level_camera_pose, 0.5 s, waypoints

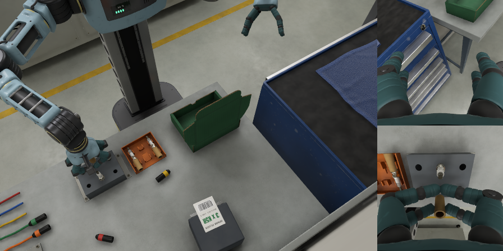R -326 841 373, 1 100 0, -86 1 -51, 0, tips 19 -7 108, 19 7 108, -19 14 109, -19 -16 109. L 235 795 866, -10 60 -79, -93 23 29, 112, tips 19 66 131, 19 -66 131, -19 -66 131, -19 66 131. Base. Camera 935, -4 86 51, 100 5 0
R418710343501600500414501449000t500500500i500500500m500500500r500500500 L559699467490560421407523529112t500500500i500500500m500500500r500500500 B500500500

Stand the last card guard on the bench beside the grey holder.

R443707335501600500414501449000t500500501i500499500m500497499r500503499 L559699466490560421407522529112
